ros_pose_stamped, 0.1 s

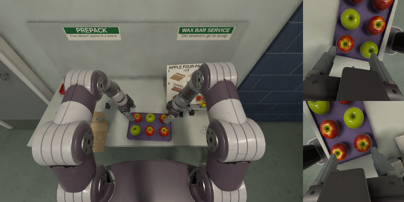R 447 -96 141, 6 33 -94, 97 -23 -2, 82. L 462 115 145, 0 -35 -94, -100 -1 1, 82. Base. Head 0 53. Camera 19 0 859, 60 0 -80, 0 -100 0
right_pose: {position: {x: 0.4468, y: -0.0963, z: 0.1412}, orientation: {x: -0.775, y: -0.609, z: -0.127, w: 0.112}}
right_gripper: {position: 0.0824}
left_pose: {position: {x: 0.4621, y: 0.1152, z: 0.1446}, orientation: {x: 0.699, y: -0.693, z: 0.123, w: 0.125}}
left_gripper: {position: 0.0817}
base: {forward: 0.0000, left: 0.0000, turn_left: 0.000}
head: {pan: 0.001, tilt: 0.929}

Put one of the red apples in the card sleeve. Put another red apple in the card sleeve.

right_pose: {position: {x: 0.4741, y: -0.1068, z: 0.1210}, orientation: {x: -0.805, y: -0.569, z: -0.134, w: 0.102}}
left_pose: {position: {x: 0.4963, y: 0.1328, z: 0.1251}, orientation: {x: 0.700, y: -0.692, z: 0.126, w: 0.120}}
base: {forward: -0.0001, left: 0.0000, turn_left: 0.000}
head: {pan: 0.000, tilt: 0.926}
